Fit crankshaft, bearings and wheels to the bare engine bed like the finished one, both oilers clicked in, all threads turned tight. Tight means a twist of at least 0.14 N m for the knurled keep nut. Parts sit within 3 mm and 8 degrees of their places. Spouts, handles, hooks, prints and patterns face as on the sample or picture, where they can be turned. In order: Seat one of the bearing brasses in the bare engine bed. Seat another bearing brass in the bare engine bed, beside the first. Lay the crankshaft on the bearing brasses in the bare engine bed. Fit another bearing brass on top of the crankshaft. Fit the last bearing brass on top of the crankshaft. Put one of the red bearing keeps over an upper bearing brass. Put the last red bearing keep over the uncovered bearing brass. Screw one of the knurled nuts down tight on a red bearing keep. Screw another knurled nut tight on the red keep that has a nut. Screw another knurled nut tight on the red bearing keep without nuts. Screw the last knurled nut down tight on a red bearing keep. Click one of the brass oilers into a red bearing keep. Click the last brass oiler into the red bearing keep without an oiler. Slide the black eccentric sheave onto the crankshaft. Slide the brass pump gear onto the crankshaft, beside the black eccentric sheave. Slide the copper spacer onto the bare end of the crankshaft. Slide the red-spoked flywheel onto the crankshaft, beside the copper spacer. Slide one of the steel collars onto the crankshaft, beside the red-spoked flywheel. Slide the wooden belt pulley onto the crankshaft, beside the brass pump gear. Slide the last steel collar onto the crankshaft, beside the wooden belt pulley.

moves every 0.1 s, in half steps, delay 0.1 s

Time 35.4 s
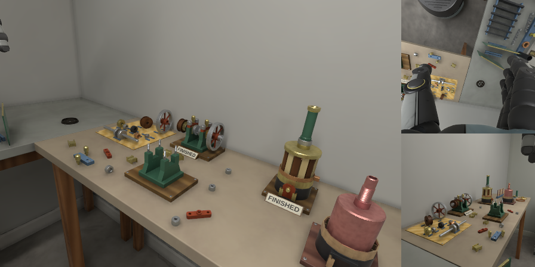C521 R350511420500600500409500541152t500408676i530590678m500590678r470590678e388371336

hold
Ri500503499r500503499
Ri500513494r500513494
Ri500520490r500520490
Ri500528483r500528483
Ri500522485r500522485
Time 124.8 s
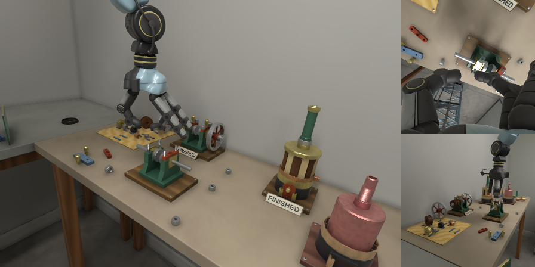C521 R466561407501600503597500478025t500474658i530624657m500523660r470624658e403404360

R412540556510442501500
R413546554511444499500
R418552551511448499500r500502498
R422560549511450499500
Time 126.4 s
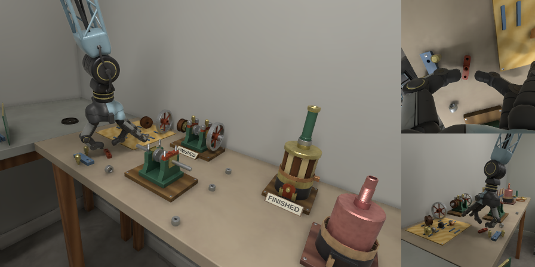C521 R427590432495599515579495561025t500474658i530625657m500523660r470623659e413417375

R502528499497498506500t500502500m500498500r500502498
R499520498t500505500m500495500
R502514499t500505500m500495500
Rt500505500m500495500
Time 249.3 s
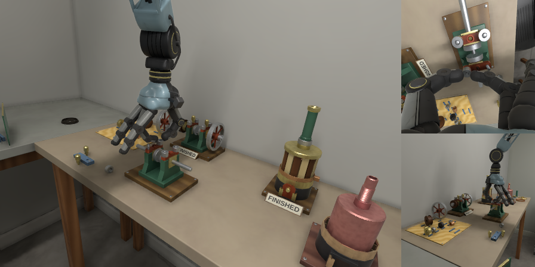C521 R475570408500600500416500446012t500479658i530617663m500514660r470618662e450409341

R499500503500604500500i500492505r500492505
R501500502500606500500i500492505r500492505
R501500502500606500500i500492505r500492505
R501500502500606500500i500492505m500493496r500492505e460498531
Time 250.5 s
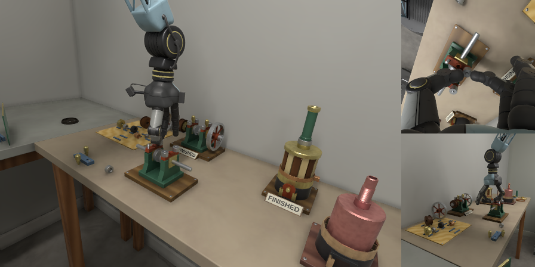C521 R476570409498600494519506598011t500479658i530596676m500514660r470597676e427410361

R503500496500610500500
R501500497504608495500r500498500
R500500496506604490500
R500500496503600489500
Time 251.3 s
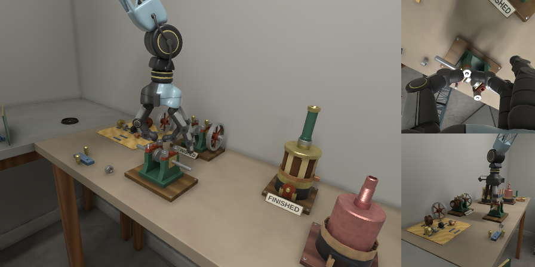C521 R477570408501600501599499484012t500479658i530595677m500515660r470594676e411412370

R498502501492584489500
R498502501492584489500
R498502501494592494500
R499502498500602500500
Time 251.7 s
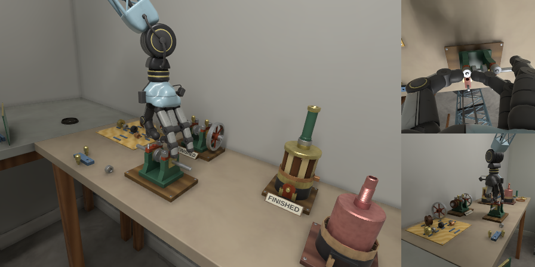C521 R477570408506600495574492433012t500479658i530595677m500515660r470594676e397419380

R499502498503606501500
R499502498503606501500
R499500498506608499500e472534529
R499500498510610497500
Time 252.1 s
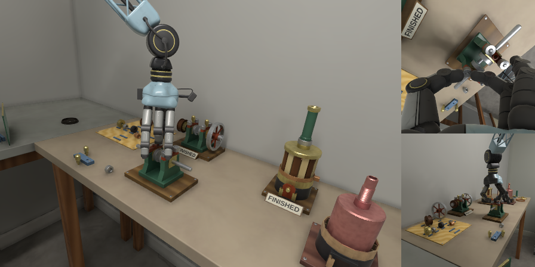C521 R476570407501600493497493400011t500480658i530595677m500515660r470594676e390427388

R497500499508604498500
R498500501504596498500
R500502500500576500500
R500502500500540500500e487520514
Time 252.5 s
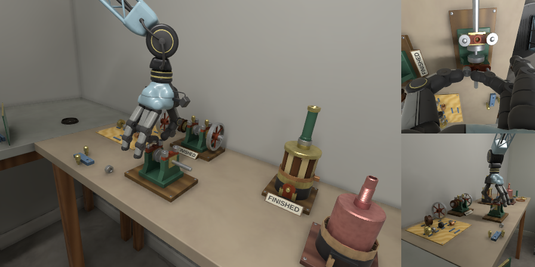C521 R476570408499600498434498425012t500479658i530595677m500515660r470594676e384433392

hold
hold
Rt500504499m500494497
Rt500501500m500497499
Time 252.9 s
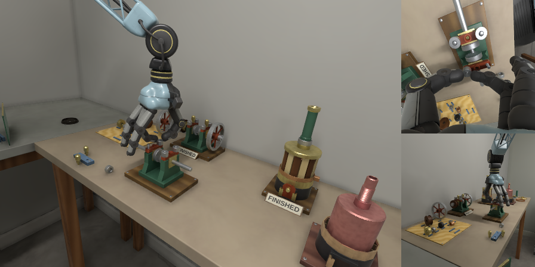C521 R476570408499600499416498445012t500479658i530595677m500515660r470594676e382435394

Rt500499500m500501500
hold
Rt500498500
Rm500502500
Rt500498500i500504498m500503500r500504498
Rt500499500i500515491m500504500r500516492
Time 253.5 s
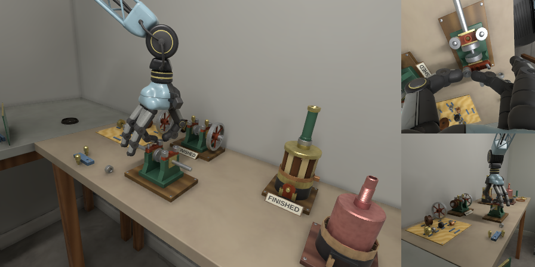C521 R476570408499600499417498445014t500478658i530595677m500516660r470594676e382435394

R500498500500496500500t500501499i500517490m500502500r500518490
R500496500500464500500t500498499i500516490m500505500r500521487
R502496499500428500500t500498500i500514490r500516489
R504496498496406502500i500512491m500503500r500511492
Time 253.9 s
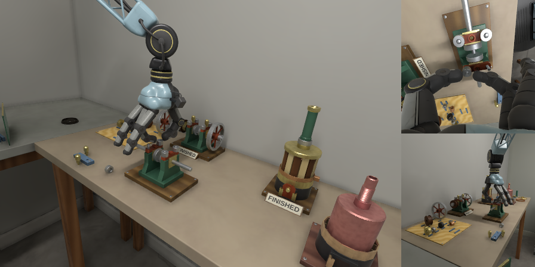C521 R476570408499600498428498430020t500477658i530613666m500520660r470615664e383434393

R502498499491398505500i500509493r500506495e527478483
R501498502490394503500
R501500502492396502500i500503498
R502500499496398500500r500501499
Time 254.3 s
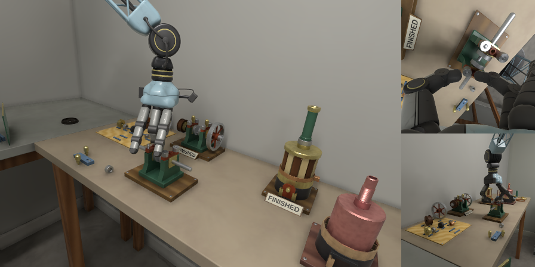C521 R476569408500600492497492400023t500475658i530623658m500522660r470624658e389428388

R500500500497398499500
R500498500499398498500
R500498500504406503500e541460458
R502498499507416508500
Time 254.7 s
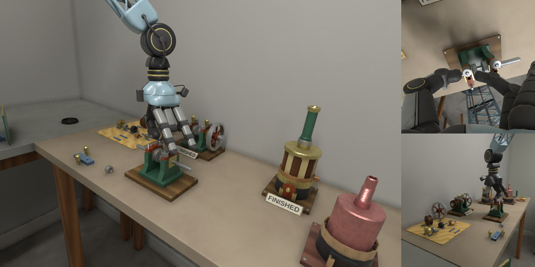C521 R476569407507600493567490426023t500475658i530625657m500522660r470624657e395420381

R503500501507418510500
R502504499504412507500
R501508502502406504500t500502500m500499500
R499510503502402499500t500505500m500495500
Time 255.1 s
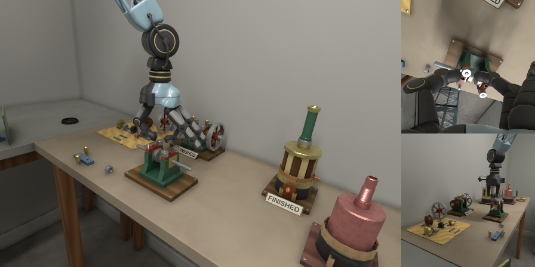C521 R477570408503600499598497482023t500475658i530625657m500522660r470624657e408413372

R500512500503402496500t500505500
R500508500502428495500t500504500m500495500
R502504499501468497500t500498500m500495500
Rt500502498i500499501m500494497r500499501
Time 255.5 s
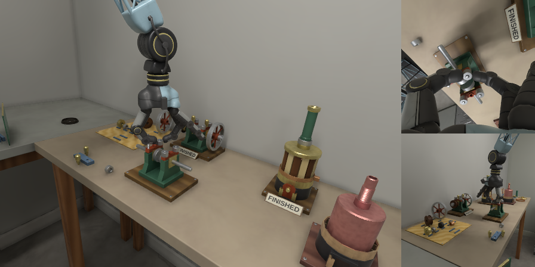C521 R476572409505600503591494542016t500478658i530625657m500518660r470624657e417410365

Rt500510494i500496503m500484490r500494505
Rt500517490i500492506m500476483r500493506
R502502495500512500500t500518490i500493506m500475483r500492506
R502502495500532500500t500519490i500492506m500473483r500492506
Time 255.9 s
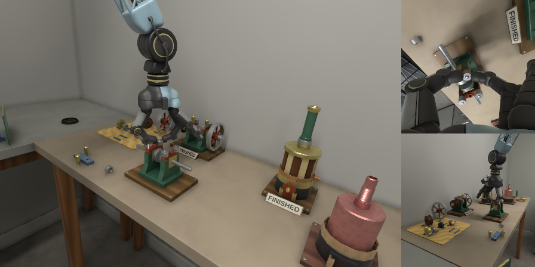C521 R476572409505600503590494542013t500479657i530620661m500515659r470620661e417410365

R502502495498546501500i500492506r500492506
R503502494498552501500i500492506r500492505
R503504494500552500500i500492505m500472482r500492505
R502504495500552500500i500492505r500492505
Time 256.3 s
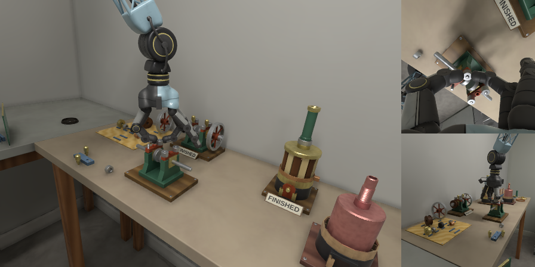C521 R476572409505600501599495511012t500480657i530611668m500516659r470609668e413411368

R502504495500552500500r500492505e470516525
R502504495500552500500i500493504r500492505
R501504493500552500500r500493504
R501504493500552500500
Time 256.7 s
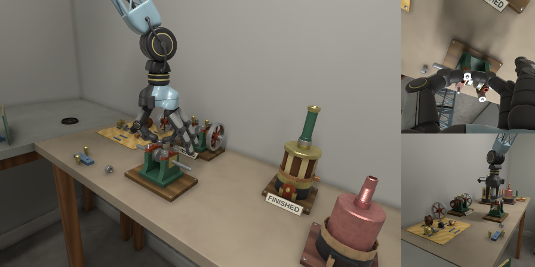C521 R477572408505600499597495475012t500480657i530602673m500516659r470600674e408414372

R499504494500552500500
R499504494500552500500
R499504494498540501500i500498501
R500504496498522501500
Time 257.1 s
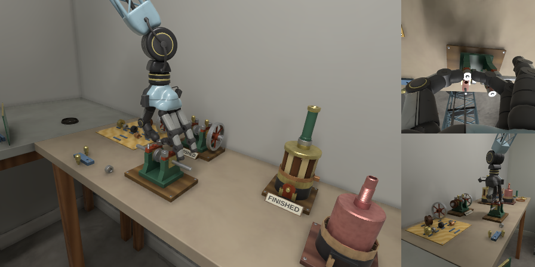C521 R477572408505600498582495443012t500480657i530600675m500516659r470597676e403417376

hold
hold
R500500500500500500500
hold
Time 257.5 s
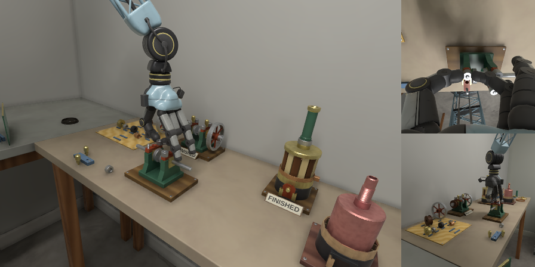C521 R477572408504600497579495439012t500480657i530598675m500516659r470597676e402418378

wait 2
Rt500515491m500476484
Rt500507497m500489495
Rt500499500m500499500
Rm500501500
Rt500499500
Rt500499500m500501500
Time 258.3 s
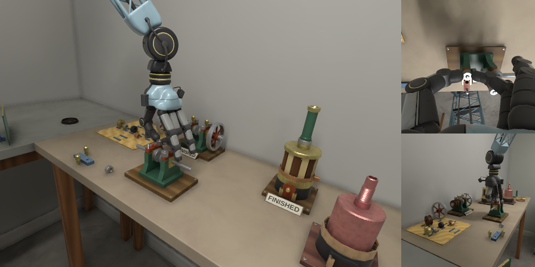C521 R477571408504600497579495439015t500478657i530598675m500517660r470597676e402418378

Rt500498500m500502500
Rt500497500
R500500500500498500500t500498500
R501492497501472502500t500496500i500505497m500504500r500505497
R501484497503434505500t500499501i500515491r500516491
R503488496503412505500i500516490r500517490
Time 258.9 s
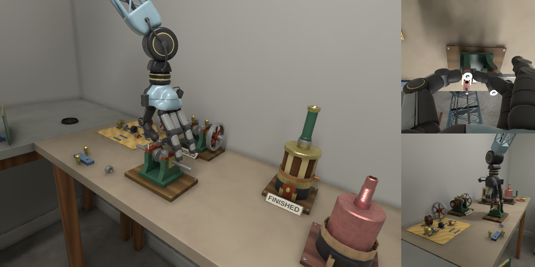C521 R477572408504600497581495442019t500476657i530598675m500519660r470597676e403417376

R502502499503406501500t500502501i500521484m500499500r500522484
R498512501501404497500t500506500m500495500
R498512501502404495500t500506500i500510492
R501508502502432495500m500495500
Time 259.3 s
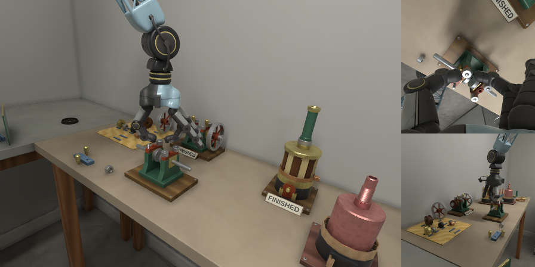C521 R477571408503600501600497503022t500476658i530618662m500521660r470618663e413412368

R502504499501472497500t500499500m500495500
Rt500503498i500498502m500493497r500499501
Rt500510494i500494505m500483489r500494505
Rt500517490i500493506m500474482r500493506
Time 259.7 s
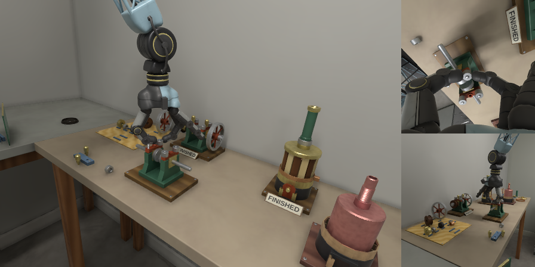C521 R476572409505600503591494542015t500478658i530625657m500516660r470624657e417410365

R504502495500512500500t500518490i500492506m500474482r500492506
R504502495500528500500t500519490i500492506m500473482r500492506
R503502494500538500500i500492506r500492506
R504504495500542500500i500492505r500492505
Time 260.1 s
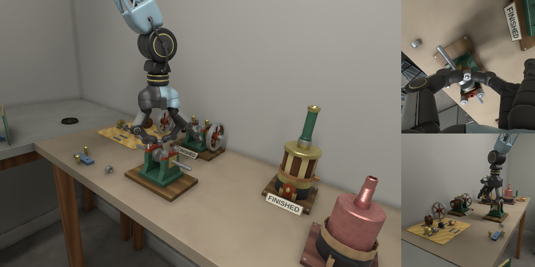C521 R476572409505600502594495534012t500479657i530616664m500515659r470615664e416411366

R503504496500542500500i500492505m500472482r500492505
R503504496500542500500i500492505r500492505
R503504496500542500500i500492505r500492505
R503504496500542500500i500492505r500492504
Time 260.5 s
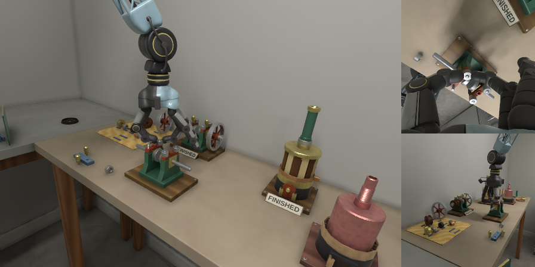C521 R476572408505600501600495506012t500480657i530606671m500515659r470606671e412412369

R503504496500544500500e474514523
R501504497500544500500
R501504497500532500500r500496502
hold
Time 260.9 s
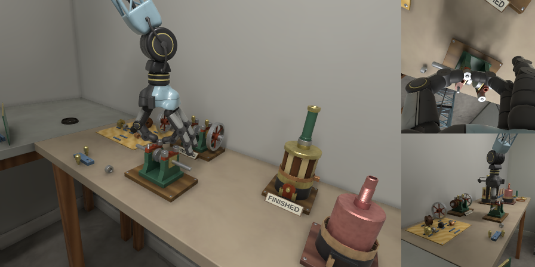C521 R477572408505600499597495477012t500480657i530599675m500515659r470598675e407414373

hold
R500500500500500500500
hold
hold
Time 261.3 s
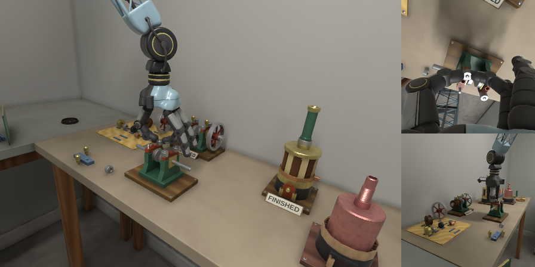C521 R477572408505600499596495473012t500480657i530598675m500515659r470595677e407415373

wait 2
Rt500510495m500485492
Rt500500499m500499500
Rt500499500m500500501
Rt500499500m500501500
Rt500499500
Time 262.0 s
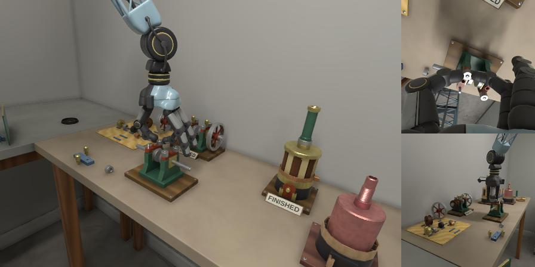C521 R477571408505600499596495473014t500479657i530598675m500517660r470594677e406415373

Rt500499500m500501499
Rt500497500m500502499
Rt500497500
R500490500500502500500t500495500m500503500
R501472497500504500500t500498500i500513492m500504500r500515492
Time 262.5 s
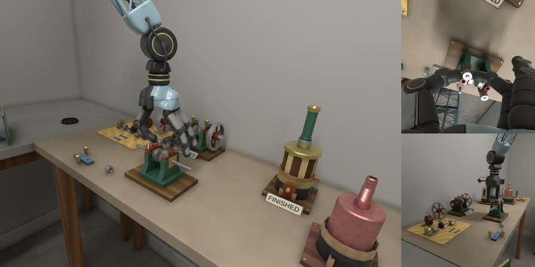C521 R477572408505600499596495472019t500476657i530598675m500519659r470594677e406415374

R497458506499484498500t500498501i500519488m500504501r500522487
R489454526497448499500i500519487m500504501r500523486
R483462543496420502500i500513490r500515489
R482476551495410503500i500509493r500510492
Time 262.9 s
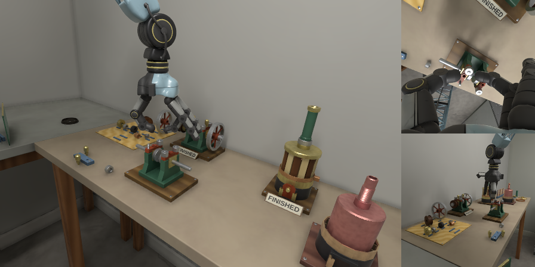C521 R475563412505600499600495496027t500473658i530617664m500523660r470617664e404411369

R485488551495406503500i500506495
R482494551496406502500
R482494546497406504500r500502498
R483494543497406504500i500501499r500501499
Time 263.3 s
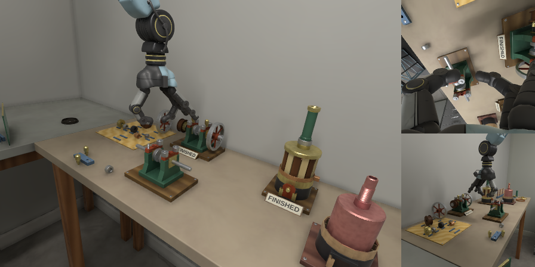C521 R472561422505600499584497555028t500473658i530623658m500524660r470623658e409409366

R484498543497406504500e525504500
R484500543496406502500
R486500542498408501500
R487500539499408503500
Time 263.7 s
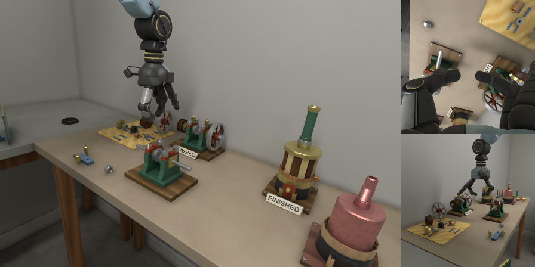C521 R467560432503600499518501598028t500473658i530624657m500524660r470624657e415410366

R487500539497406504500
R485502540497406504500
R483502541499406503500
R485500540501406502500
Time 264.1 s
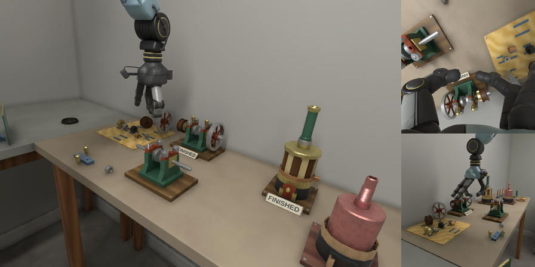C521 R464560441502600499450502586028t500473658i530624657m500524660r470624657e422412366

R487502539498406501500
R487504539498408501500
R485506540499408503500e528518510
R485504540499406503500e529520512
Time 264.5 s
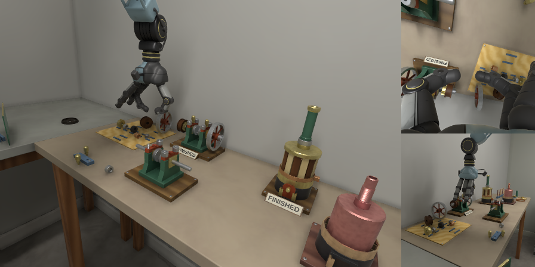C521 R461561450502600499406502533028t500473658i530624657m500524660r470624657e429416367

R484504543501406502500
R485506544500406500500
R484508543500406500500
R482510546499406503500
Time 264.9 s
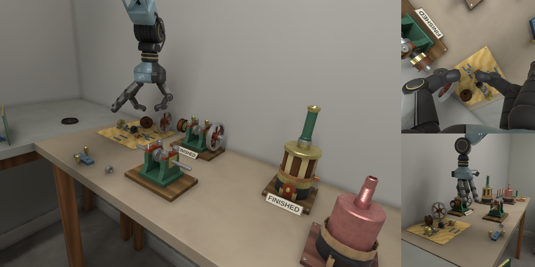C521 R458562459502600499407501463028t500473658i530624657m500524660r470624657e436420370

R483514548499406503500
R482516551501406502500
R481528549501412502500
R483548541501422502500e540556528
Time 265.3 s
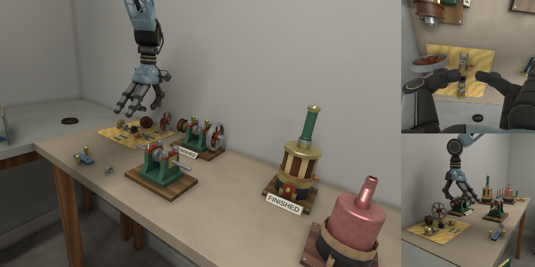C521 R454565469500600499454499411028t500473658i530624657m500524660r470624657e445429374

R490568528502446499500e554566523
R497578511502476499500e554564516
R501574502e535550515
R500560500e514534517
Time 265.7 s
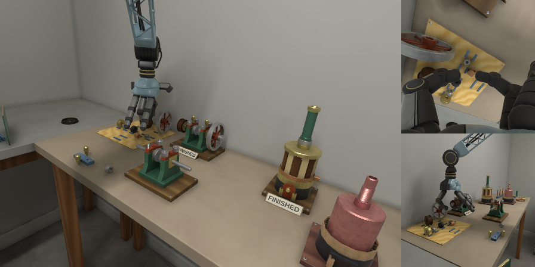C521 R452580474500600499485499401028t500473658i530624657m500524660r470624657e455442380

R497540499
R499516498
hold
hold
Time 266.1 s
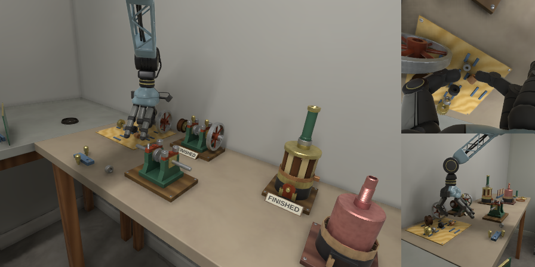C521 R452587474501600499485500401028t500473658i530624657m500524660r470624657e457448382

R500500500
R500506500
R500518500501500502500
R498528501
R500530500
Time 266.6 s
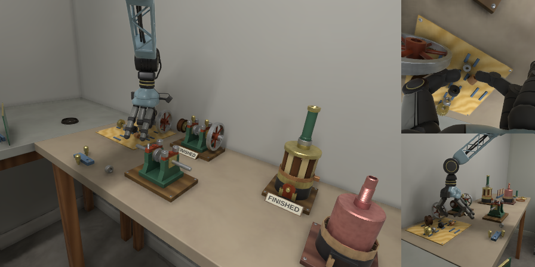C521 R452588474500600500485500401028t500473658i530624657m500524660r470624657e457449383

R500524500t500504500m500496500
R499516498t500505500m500495500
R499510498t500505500m500495500
Rt500504500m500495500
